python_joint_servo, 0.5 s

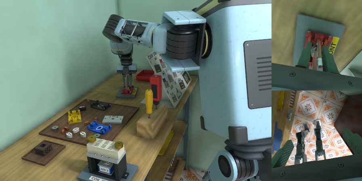R joints 101 37 -56 131 -76 116 -85, 330 -157 300, 0 0 -100, 0 -100 0, 110. L joints -62 141 47 69 112 -58 3, 579 373 52, 0 0 -100, -32 -95 -1, 23. Torso joints 458. Base. Camera -723 545 572, 91 -15 -39, -18 -98 -4
right.servo_j([1.767, 0.644, -0.983, 2.291, -1.332, 2.021, -1.478])
right.gripper.move(0.110)
left.servo_j([-1.079, 2.468, 0.819, 1.201, 1.956, -1.008, 0.046])
left.gripper.move(0.023)
torso.move(0.458)
base.move(0.000, 0.000, 0.000)

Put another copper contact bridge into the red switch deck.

left.servo_j([-0.924, 2.426, 0.821, 1.282, 1.971, -1.125, 0.062])
